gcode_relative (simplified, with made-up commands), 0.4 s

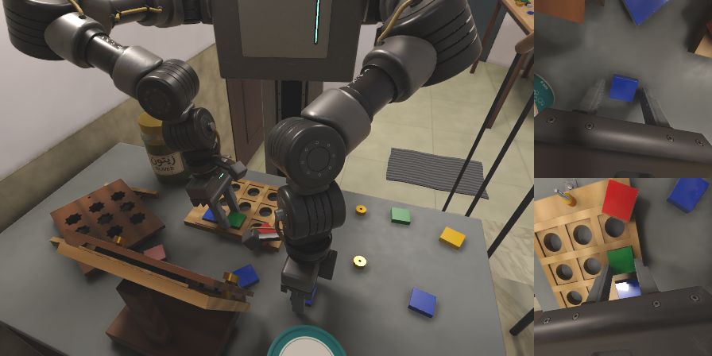R 486 -74 34, 5 24 -97, 98 -19 0, 37. L 627 98 17, 0 0 -100, -98 20 0, 56. Base. Camera 913 101 517, -75 -15 -65, -17 98 -4

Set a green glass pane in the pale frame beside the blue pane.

T1 G91 G1 X0.0 Y0.0 Z0.0 A0.0 B0.0 C0.0 S51.7
T2 G91 G1 X0.0 Y0.0 Z0.0 A0.0 B0.0 C0.0 S15.7
